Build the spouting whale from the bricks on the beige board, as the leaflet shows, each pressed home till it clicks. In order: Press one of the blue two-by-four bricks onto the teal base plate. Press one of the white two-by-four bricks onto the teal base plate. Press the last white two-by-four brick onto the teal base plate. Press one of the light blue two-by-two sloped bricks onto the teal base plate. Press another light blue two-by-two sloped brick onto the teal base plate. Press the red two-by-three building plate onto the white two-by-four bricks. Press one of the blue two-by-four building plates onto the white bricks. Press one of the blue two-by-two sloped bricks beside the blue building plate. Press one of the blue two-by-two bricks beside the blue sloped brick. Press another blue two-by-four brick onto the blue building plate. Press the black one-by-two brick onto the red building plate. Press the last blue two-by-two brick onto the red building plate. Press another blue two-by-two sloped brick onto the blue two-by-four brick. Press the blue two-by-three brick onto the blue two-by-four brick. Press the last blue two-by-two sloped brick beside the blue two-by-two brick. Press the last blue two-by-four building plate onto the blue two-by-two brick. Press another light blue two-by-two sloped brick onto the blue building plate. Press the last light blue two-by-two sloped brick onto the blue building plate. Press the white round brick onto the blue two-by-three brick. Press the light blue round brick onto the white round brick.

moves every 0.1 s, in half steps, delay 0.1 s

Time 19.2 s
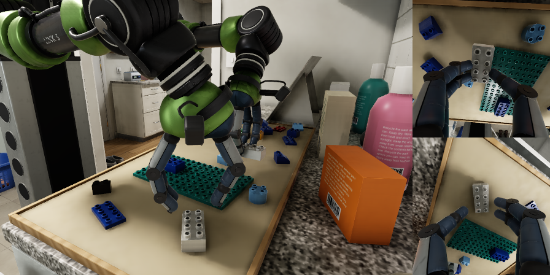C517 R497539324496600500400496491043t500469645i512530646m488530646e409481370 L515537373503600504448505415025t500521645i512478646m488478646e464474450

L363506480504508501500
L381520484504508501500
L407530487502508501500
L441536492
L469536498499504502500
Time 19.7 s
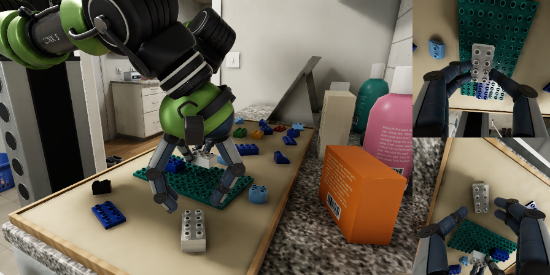C517 R497539324496600500400496491043t500469645i512530646m488530646e409481370 L493541369503600506444507417025t500521645i512478646m488478646e453479452

L489526502
hold
hold
hold
hold
L497500501499498497500
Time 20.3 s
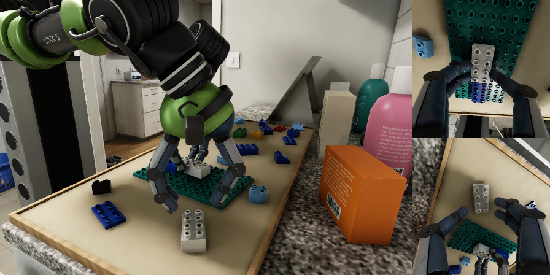C517 R497539324496600500400496491043t500469645i512530646m488530646e409481370 L492545369503600506443506418025t500521645i512478646m488478646e453479452

L496504501497498497500
L493506502
hold
hold
L497500503
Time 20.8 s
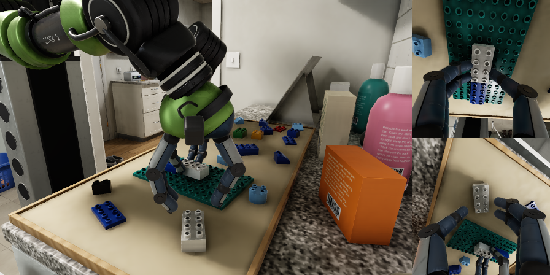C517 R497539324496600500400496491043t500469645i512530646m488530646e409481370 L491546369504600505444506417025t500521645i512478646m488478646e452480453

L499502504
L499504502t500480492i500519493m500519493
L499508502506500502500
L500512500511500506500
L500518500516500510500
L502522501519500513500
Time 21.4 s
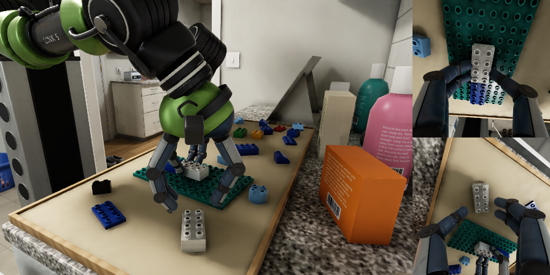C517 R497538324496600500400496491043t500469645i512530646m488530646e409481370 L491546369502600508444508418025t500521644i512478646m488478646e453478450

L501524503507500515500
L501520503497500516500
L502520505492498512500t500479491i500518495m500518494
hold
hold
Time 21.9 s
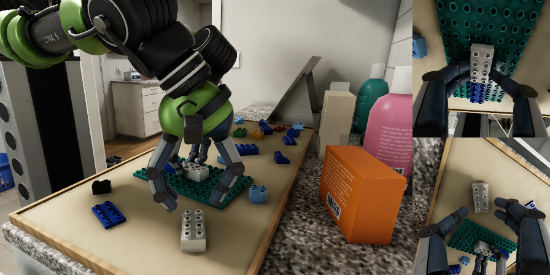C517 R497538324496600500400496491043t500469645i512530646m488530646e409481370 L491547368493599509444504417025t500519644i512477646m488477646e457476448

hold
hold
R499508497500504500500 L499508504500500500500t500490497i500510498m500510498
R498518495499508502500 L499500504t500501500i500501500m500501500
R497534497 L497498503t500501500i500499500m500499500
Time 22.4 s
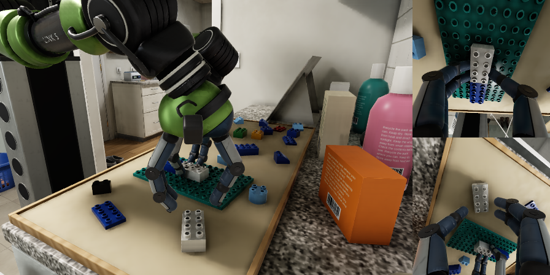C517 R497539324496600500400496492043t500469645i512530646m488530646e409481370 L491547368493599509444503417026t500520644i512477646m488477646e456476448

R496544499 L497498501t500502500i500497500m500497500
R497542501500502500500 L497496501t500503500i500496500m500496500
R497534503t500503500i500496500m500496500 L497492503t500506501i500495500m500495500
R497522503t500511500i500488500m500488500 L497478503t500507501i500494500m500497500
R499514504 L498462506t500506501i500497500
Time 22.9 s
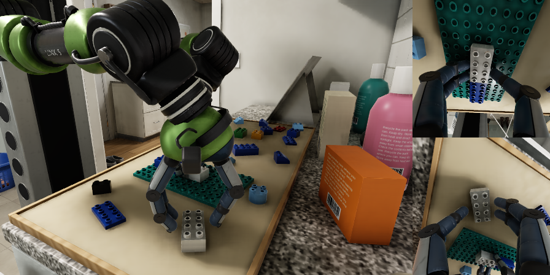C517 R496547323495600500400495495040t500471645i512528646m488528646e410481370 L491547368493599509444503417037t500526644i512472646m488471646e456477449

R499506502t500503500i500498500m500498500 L504450518500494500500i500499501
Rt500509497i500493498m500493498 L510448539500488500500
Rt500517493i500486495m500486495 L521456573500476500500
Rt500521491i500483494m500483494 L531466604500464500500
L538478628499450502500
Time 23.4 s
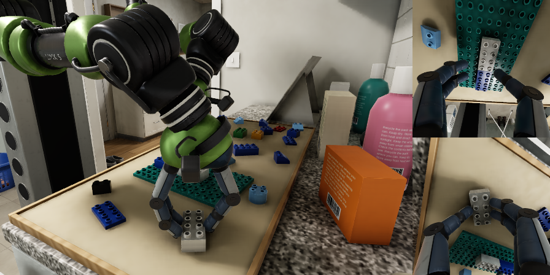C517 R496548323495600500400495495026t500478644i512521646m488521646e410481370 L493538375493599508451503413043t500530645i512470647m488471646e453481457

R499496504t500520492i500482494m500482494 L540486641499440502500
R499482504 L541494644499436502500
R499466504500496500500 L540496645501432503500
R502454511501476498500 L541498644501432504500
R505450521501450496500 L541500644502430505500
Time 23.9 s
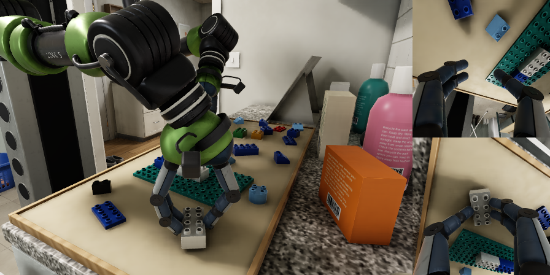C517 R496545323495600500400495494026t500479644i512521646m488521646e409481370 L501536402488599503490502401043t500530645i512470647m488471646e443488477

R509458535498418493500 L542500642502430505500
R511468542495394490500 L540502641504428506500
R511478546490378486500 L540502639506430506500
R512484544487372483500 L537504636506432506500
R513490543481368483500 L535506623507442505500
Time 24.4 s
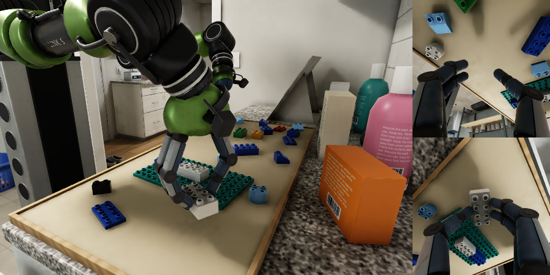C517 R498538330502600495422499437025t500479644i512521646m488521646e411480369 L509536431484599497538504408043t500530645i512470647m488471646e433490487

R511492542475368481500 L529508604507452505500
R510496539468368482500 L522512577505466504500
R506496538464370483500 L514514551504476501500
R506498536458372485500 L507510530
R506498536454372486500 L502506513
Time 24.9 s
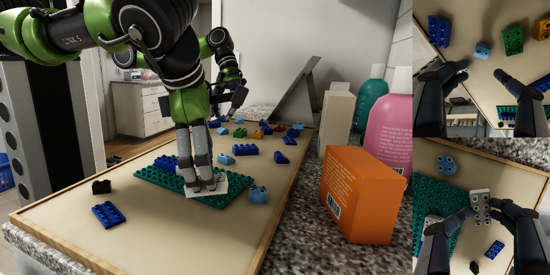C517 R501537338524596486501485401025t500479644i512521646m488521646e413480371 L513538448482598495563508423043t500530645i512470647m488471646e430490489

R505498534451372489500
R505498534450372493500
R507498534449372499500
R509500535449374506500
R511500536452374515500
